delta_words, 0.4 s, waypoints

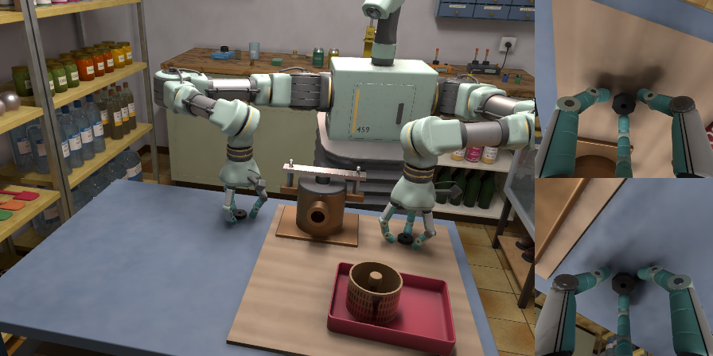R -52 551 918, 0 100 0, -100 0 -6, 45, tips 0 -30 147, 26 15 146, -26 15 146. L 323 542 816, 0 100 0, 55 0 -83, 44, tips 0 30 147, 26 -15 146, -26 -15 146. Base. Camera 1446, 1 44 90, 100 -3 0

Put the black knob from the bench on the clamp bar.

R down 1 tipaway 0 close 14t500509500i493496500m505497500 L down 1 close 14t500493500i494503500m505503500 B500500500
